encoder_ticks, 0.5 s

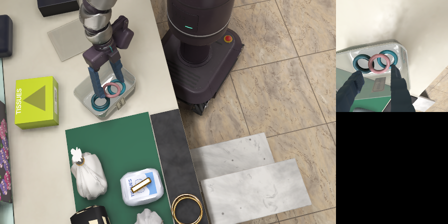R joints 30 9 -22 23 59 21 -117, 548 -27 792, 10 19 -98, -98 20 -6, 74. Torso joints 24. Camera 893 409 1876, -29 -19 -94, -53 85 -1
2389,2151,1794,2312,2725,2285,713,74,24

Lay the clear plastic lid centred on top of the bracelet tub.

2491,2128,1797,2295,2657,2324,613,45,25
